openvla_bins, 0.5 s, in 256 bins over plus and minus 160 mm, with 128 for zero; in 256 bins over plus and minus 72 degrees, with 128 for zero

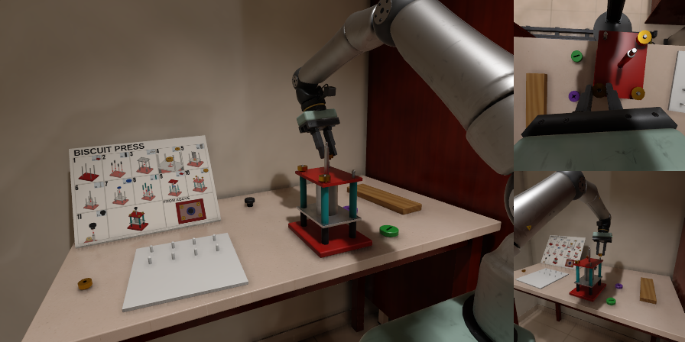R 198 -51 831, 26 96 -14, -88 17 -45, 25. Base. Camera 387, -6 -97 -24

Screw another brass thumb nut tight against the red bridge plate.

129 133 128 128 128 128 0 128 128 128
